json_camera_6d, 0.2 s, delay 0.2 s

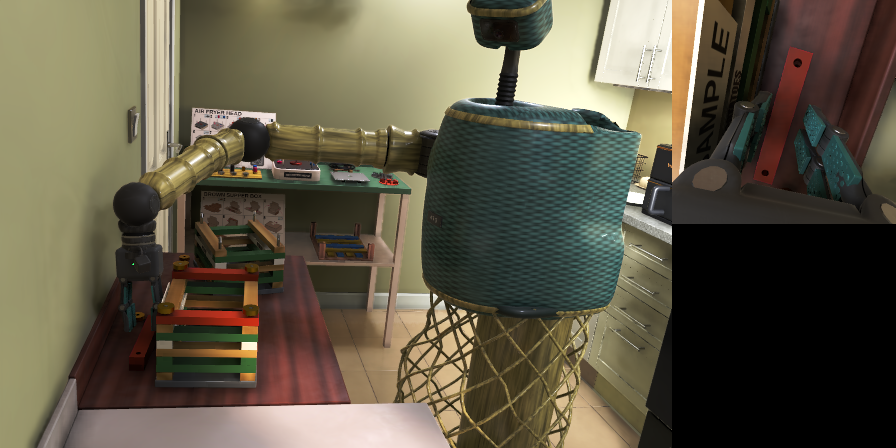R -386 190 1190, 1 99 13, -100 3 -9, 39. Base. Camera 626, 9 -95 -29
{"arm": {"position": [-0.386, 0.190, 1.190], "rotation": [0.095, 0.124, -0.988, -0.995, 0.026, -0.093], "gripper": 0.039}, "base": [0.000, 0.000, 0.000]}

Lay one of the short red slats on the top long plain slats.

{"arm": {"position": [-0.385, 0.217, 1.199], "rotation": [0.096, 0.123, -0.988, -0.995, 0.025, -0.093], "gripper": 0.039}, "base": [0.000, 0.000, 0.000]}
